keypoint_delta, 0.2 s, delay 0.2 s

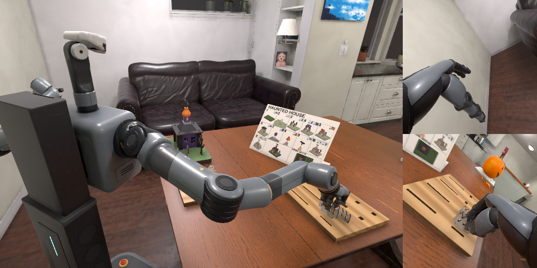R 475 578 633, 10 99 5, 89 -11 45, 0, tips 16 40 123, 24 55 125, 6 54 124, -13 42 57. L -914 400 1256, -24 94 25, 64 34 -69, 96, tips 17 13 122, 29 -106 123, 6 -107 125, -18 -107 121. Base. Camera 673, 0 42 91, 100 -1 0

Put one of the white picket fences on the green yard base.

R466456522499500502492500512t505533483i498480491m500484491r500500500 L500500500 B500500500
